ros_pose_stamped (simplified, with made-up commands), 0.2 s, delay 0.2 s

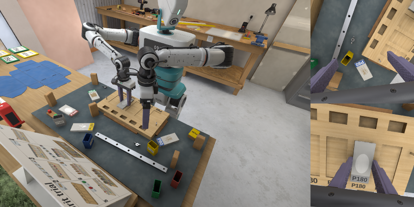R 393 -60 900, 0 0 -100, -1 -100 0, 49. L 532 178 1046, 0 0 -100, -81 -59 0, 128. Base. Camera 923 427 1512, -67 -35 -65, -52 85 8
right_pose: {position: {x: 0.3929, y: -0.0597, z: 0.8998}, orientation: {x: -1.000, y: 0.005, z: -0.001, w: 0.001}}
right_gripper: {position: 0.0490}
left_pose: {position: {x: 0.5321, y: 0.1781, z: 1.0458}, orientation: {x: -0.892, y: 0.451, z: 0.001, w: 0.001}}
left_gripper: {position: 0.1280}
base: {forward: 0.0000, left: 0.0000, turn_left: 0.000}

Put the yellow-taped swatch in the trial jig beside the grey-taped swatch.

right_pose: {position: {x: 0.3929, y: -0.0599, z: 0.9045}, orientation: {x: -1.000, y: 0.004, z: 0.000, w: 0.002}}
right_gripper: {position: 0.0640}
left_pose: {position: {x: 0.5349, y: 0.1714, z: 1.0436}, orientation: {x: -0.892, y: 0.451, z: -0.003, w: -0.001}}
left_gripper: {position: 0.0880}
base: {forward: -0.0001, left: 0.0000, turn_left: 0.000}
